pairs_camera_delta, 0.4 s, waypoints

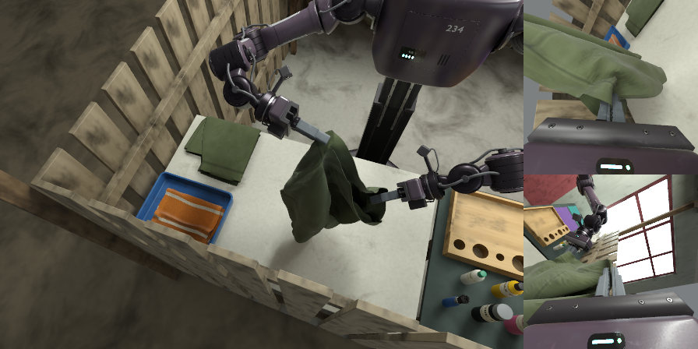R 131 -76 685, 85 51 -14, -9 -11 -99, 4. L 300 66 841, -78 28 56, 59 4 80, 2. Base. Camera 1211, -9 -45 -89

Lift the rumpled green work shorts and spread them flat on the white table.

R: position x=-9 y=+2 z=+2 rotation rx=+6.1 ry=+4.6 rz=+2.3 grip=+2 | L: position x=+7 y=-3 z=-26 rotation rx=-11.7 ry=-1.2 rz=+1.1 grip=-2 | base forward=+0 left=+0 turn_left=+0.0
